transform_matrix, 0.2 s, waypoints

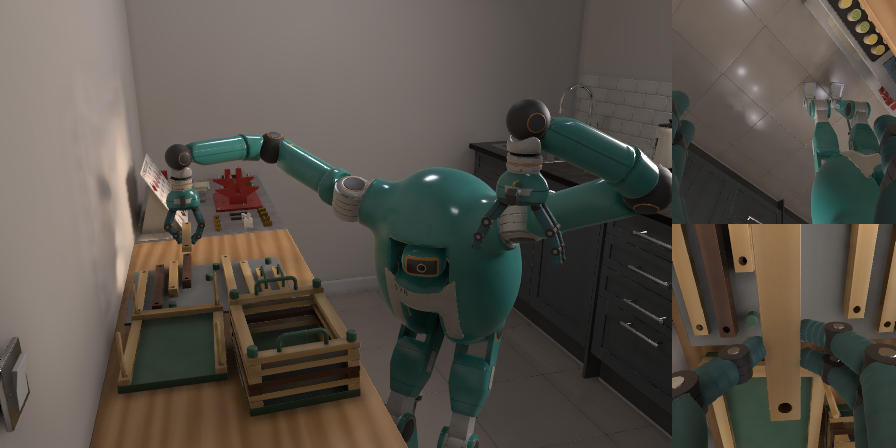R 325 -637 1002, 0 0 -100, -74 67 0, 20, tips 0 -20 145, 12 17 146, -12 16 146. L 399 313 1169, 0 0 -100, 0 -100 0, 126, tips 0 75 145, 12 -74 147, -12 -74 147. Base. Camera 1425 591 1552, -80 -52 -31, -54 84 -2
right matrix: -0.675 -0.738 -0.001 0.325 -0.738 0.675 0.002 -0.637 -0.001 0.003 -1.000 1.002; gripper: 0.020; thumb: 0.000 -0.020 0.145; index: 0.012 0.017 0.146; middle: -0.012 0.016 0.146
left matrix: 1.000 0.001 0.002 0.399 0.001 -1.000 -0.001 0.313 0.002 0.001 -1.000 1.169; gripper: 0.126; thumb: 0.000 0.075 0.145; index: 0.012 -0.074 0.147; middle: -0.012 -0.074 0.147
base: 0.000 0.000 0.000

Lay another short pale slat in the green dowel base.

right matrix: -0.675 -0.738 -0.003 0.329 -0.738 0.675 0.003 -0.635 -0.001 0.004 -1.000 1.007; gripper: 0.005; thumb: 0.000 0.009 0.130; index: 0.012 -0.005 0.137; middle: -0.012 -0.007 0.137
left matrix: 1.000 0.001 0.002 0.399 0.001 -1.000 -0.002 0.313 0.002 0.002 -1.000 1.169
